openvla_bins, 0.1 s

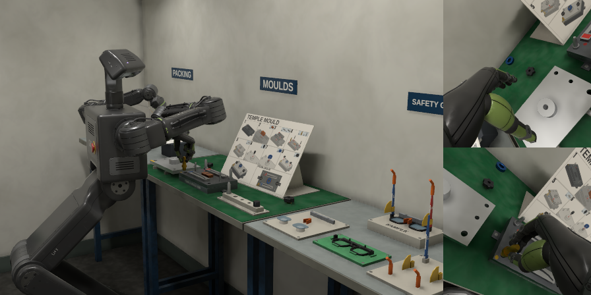R -156 49 2252, 2 98 20, 86 -12 50, 6, tips 15 35 124, 24 59 126, 6 54 125, -10 43 56, -22 42 51. L -217 -57 2450, 0 98 20, -98 4 -20, 96, tips 15 12 123, 21 -104 125, 4 -106 125, -12 -107 122, -28 -104 102. Base. Camera 600, -1 -98 -20

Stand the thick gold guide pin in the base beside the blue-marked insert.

128 130 128 128 128 128 0 128 128 128 128 128 128 128 128 128 128 128 128 128 128 128 128 128 128 128 128 128 255 128 128 128 128 128 128 128 128 128 128 128 128 128 128 128 128 128 128
